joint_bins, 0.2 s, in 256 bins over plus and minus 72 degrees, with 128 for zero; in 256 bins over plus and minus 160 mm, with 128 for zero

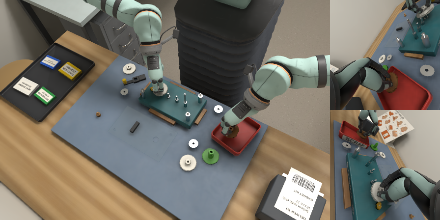R joints 65 45 -84 121 49 -72 89, 391 -38 904, 0 0 -100, 83 56 0, 7, tips 13 29 104, 18 50 105, 4 48 106. L joints 43 72 -68 125 46 -58 74, 402 214 891, 0 0 -100, -92 39 0, 7, tips 13 -29 104, 18 -48 105, 3 -49 105. Torso joints 312. Base. Camera 734 285 1558, -37 -34 -86, -55 83 -10

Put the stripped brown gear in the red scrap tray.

126 128 128 128 124 128 129 0 128 128 128 128 128 128 128 128 128 128 128 128 128 128 128 128 0 128 128 128 128 128 128 128 128 128 128 128 128 128
